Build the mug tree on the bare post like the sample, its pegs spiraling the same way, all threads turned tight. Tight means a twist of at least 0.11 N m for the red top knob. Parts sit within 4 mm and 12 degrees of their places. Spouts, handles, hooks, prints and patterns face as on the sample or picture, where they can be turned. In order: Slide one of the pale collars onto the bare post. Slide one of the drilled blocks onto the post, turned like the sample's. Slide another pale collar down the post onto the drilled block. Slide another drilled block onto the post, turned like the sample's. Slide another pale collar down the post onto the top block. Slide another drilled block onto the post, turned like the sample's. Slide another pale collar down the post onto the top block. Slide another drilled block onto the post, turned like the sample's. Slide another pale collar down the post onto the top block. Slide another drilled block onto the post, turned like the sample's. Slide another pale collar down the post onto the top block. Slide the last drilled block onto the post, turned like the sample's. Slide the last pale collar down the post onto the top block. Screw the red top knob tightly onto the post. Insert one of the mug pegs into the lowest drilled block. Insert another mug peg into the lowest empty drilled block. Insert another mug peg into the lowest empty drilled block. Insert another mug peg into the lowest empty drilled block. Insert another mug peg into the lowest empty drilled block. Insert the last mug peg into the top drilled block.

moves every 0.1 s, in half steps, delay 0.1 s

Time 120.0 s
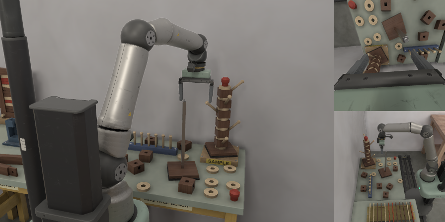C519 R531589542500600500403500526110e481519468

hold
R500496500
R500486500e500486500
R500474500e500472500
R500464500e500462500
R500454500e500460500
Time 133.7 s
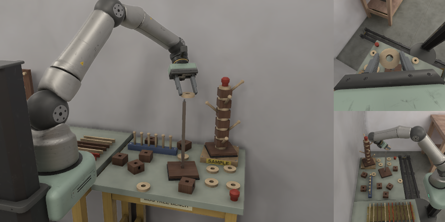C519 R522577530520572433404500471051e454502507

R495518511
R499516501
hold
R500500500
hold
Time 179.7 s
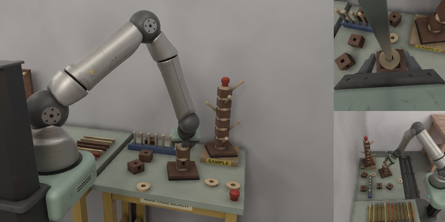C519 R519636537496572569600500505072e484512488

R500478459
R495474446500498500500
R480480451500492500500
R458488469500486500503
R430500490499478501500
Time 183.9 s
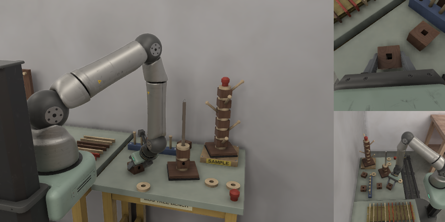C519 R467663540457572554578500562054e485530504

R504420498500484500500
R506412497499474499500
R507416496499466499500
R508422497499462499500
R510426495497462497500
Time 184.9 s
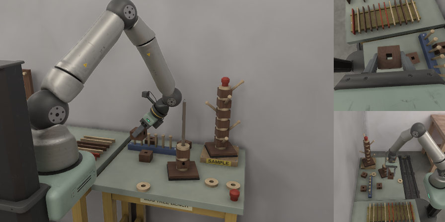C519 R471621538438575522533500594054e464502499

R515438495499464499500
R518444495500462500500
R521448495500462500500
R523452496500462500500
R523454496500462500500
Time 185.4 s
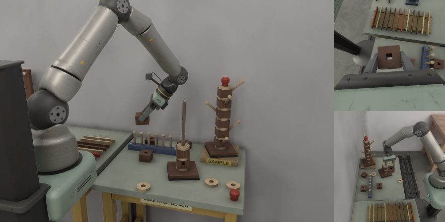C519 R476604536435576498497500600054e460498498

R525458496500462500500
R528462496500462500500
R530466495499464501500
R530468495499464501500
R532470495500462500500
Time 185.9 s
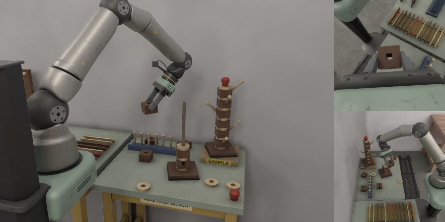C519 R483593535440576475462500592054e460500499

R534472496499462501500
R535474497499462501500
R535478497499462501500
R535478497499464501500
R538480497499464501500
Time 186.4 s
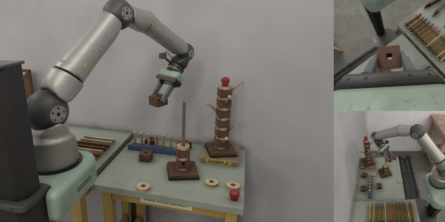C519 R493585534453576455431500572054e462504503

R539482496499462501500
R538482497499462501500
R540482499497462500500
R541482500497462500500
R540480499499464501500
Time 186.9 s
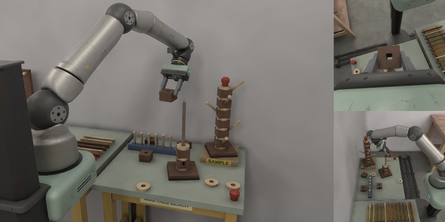C519 R504580533471574440410500543054e463507506

R541480497497462500500
R541482500497462500500
R540484501497464500500
R535492500497468500500
R528502502499472499500
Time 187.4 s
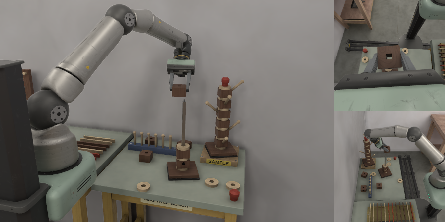C519 R515575533494572431400500509054e462508507

R518512501500482500500
R508518500500492500500
R504514498
hold
hold
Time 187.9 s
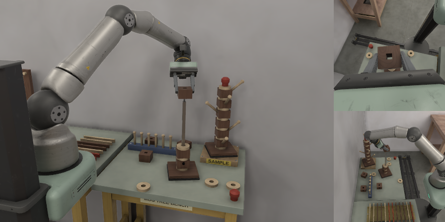C519 R520577533504572431400500494054e462508507

R499510501
R499520501
R499524499
R500522500
R500524500
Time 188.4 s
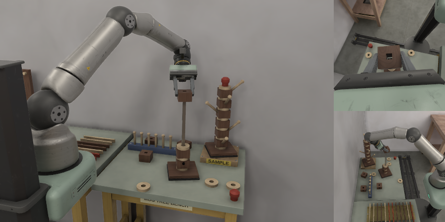C519 R520581533504572431400500494054e463509508

R500530500
R500548500
R500568500
R500584500
R500594500
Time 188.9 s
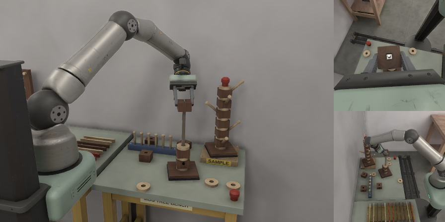C519 R520593533504572431400500495054e464514511

R500598500
R500598500
R500592500
R500582500
R500562500
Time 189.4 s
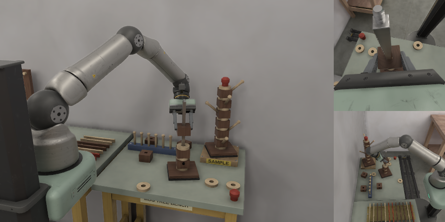C519 R520619533504572431400500495054e469527517

R500542500
R500524500
R500514500500500500519
hold
R500502500
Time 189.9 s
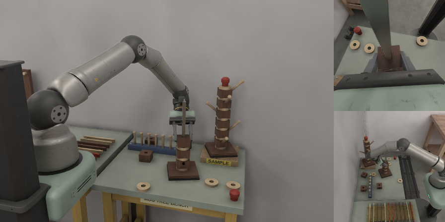C519 R520631533504572431400500495066e470534519

hold
hold
hold
R498494511
R498486526
R494478544
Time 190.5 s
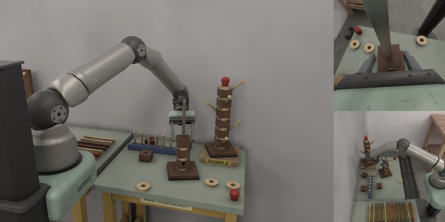C519 R519630535504572431400500495073e470534519

R486470553500498500500
R467468538500494500500
R447472510500492500500
R427480481500488500500
R417490460500486500500
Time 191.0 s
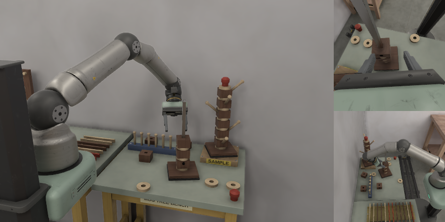C519 R510622543507572431401500490073e465531522

R422508443500484500500
R433530432500486500500
R444548428500488500500
R455558428500490500500
R461566431500492500500
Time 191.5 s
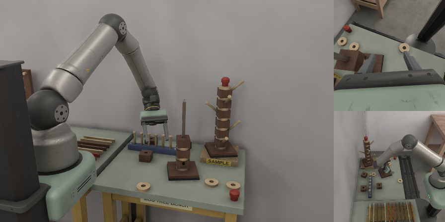C519 R491630526517572433403500476073e454515518

R462570432500494500500
R465574432499494501500
R468576435499494501500
R474574446500496500500
R479570461501496501500
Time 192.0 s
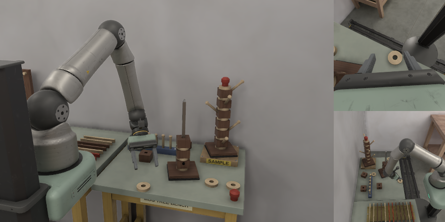C519 R482650507521572433405500470073e452521523

R488556478
R497536492
R501516499501500499500
R500504500
hold
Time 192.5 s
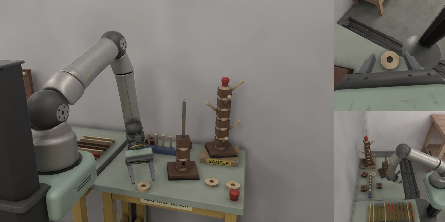C519 R479661502522572434405500469073e452530528

hold
R500508500
R500516500
R500520500
R500520500
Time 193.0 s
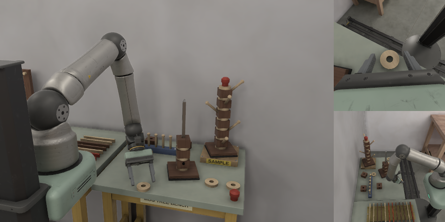C519 R479663503522572434405500469073e452532529

R500516500
R500510500
R500506500
hold
hold
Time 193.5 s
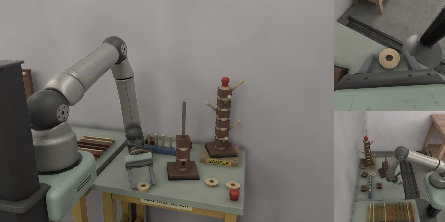C519 R479666502522572434405500469073e452535530

R500500500500500500460
R500500500500500500460
R500500500500500500460
R500500500500500500490
R500500500500500500490
R500500500500500500490
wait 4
R500490500
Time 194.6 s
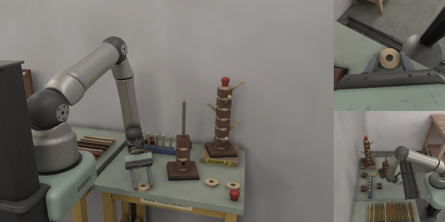C519 R479666503522572434405500469053e452535530

R501474501
R503448503500496500500
R507426507499494501500
R516412512499488501500
R526406516500482500500
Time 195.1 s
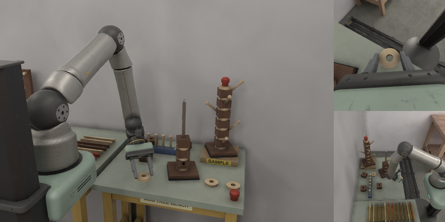C519 R481653504524572435406500465053e450525526

R527404517499480499500
R528404520499478499500
R530404523499476499500
R532404522500478500500
R530404523500478500500
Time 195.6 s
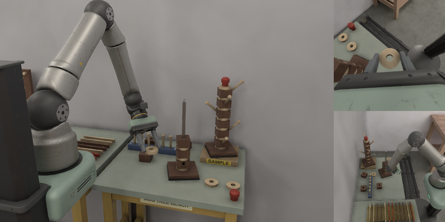C519 R489626509537572442416500446053e444504514

R530404523499478499500
R530406523499478499500
R533408526500476500500
R538408530500476500500
R544412532500476500500
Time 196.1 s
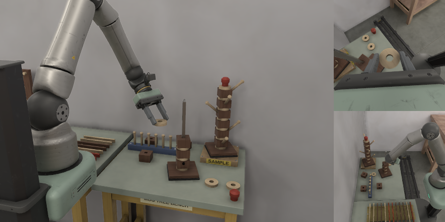C519 R498599516549572451430500429053e438489497

R549418538500476500500
R555426543499476499500
R563440550499476499500
R565456553500478500500
R557476545501482499500
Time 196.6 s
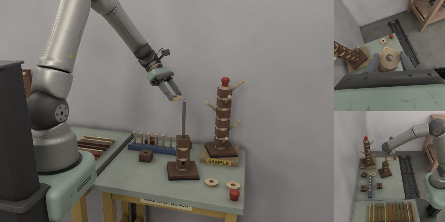C519 R513579528559572463447499415053e438484488

R542494534501486499500
R523510519501492499500
R510520507
R501514501
hold
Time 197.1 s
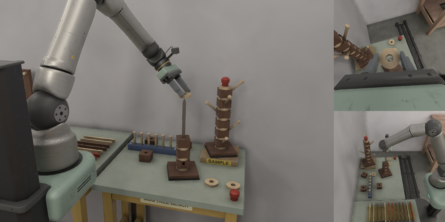C519 R521580534562572469455500411053e441486491

hold
hold
R500510500
R500520500
R500524500
R500524500
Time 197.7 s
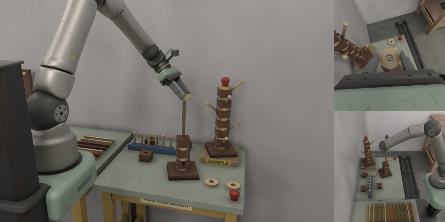C519 R521582534562572469455500411053e442487493

R500526500
R500532500
R500550500
R500572500e521528530
R500588500
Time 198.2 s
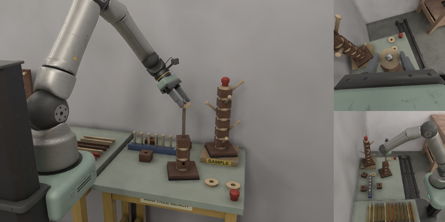C519 R521592534562572469455500411053e444491497

R500596500
R499594501500498500500
R500586500
R499566499
R499546501
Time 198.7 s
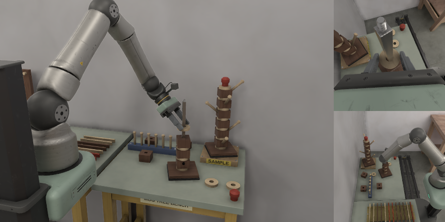C519 R521617534562572469455500411053e449503510

R499526501
R500512500500500500520
R500506500
hold
hold
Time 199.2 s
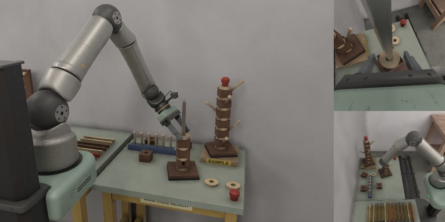C519 R521624534562572469455500411073e450508514

hold
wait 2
R492494503
R479488511
R460480520
R446480529
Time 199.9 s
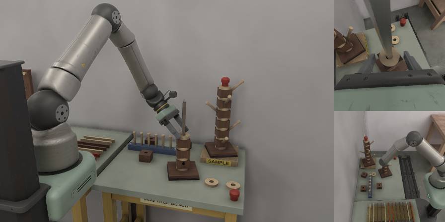C519 R519623535562572469455500411073e449507514

R436498536499496501500
R436520542499492501500
R438544546500488500500
R439560547500486500500
R441566546500486500500
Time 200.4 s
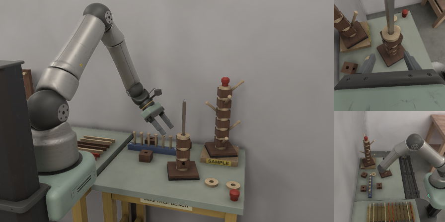C519 R502625546564572472460500408073e441508518

R441566546500486500500
R438566546500486500500
R441564546500486500500
R449562540501488501500
R459556533501490501500
